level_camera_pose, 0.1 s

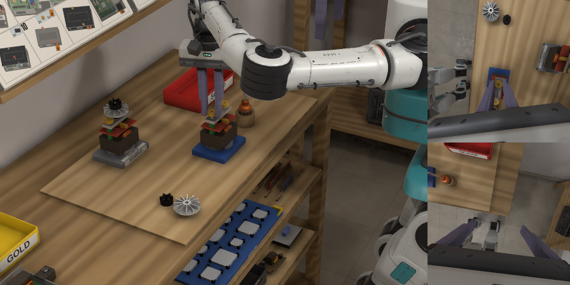R 283 750 1736, 0 100 0, 46 0 89, 128. L -26 822 1428, 0 100 0, -98 0 21, 21. Base. Camera 955, -1 54 84, 100 3 0
R571687684500600500546500589128 L493706607500600500402500521021 B500500500

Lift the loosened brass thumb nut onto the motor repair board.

L493703607500600500403500523010
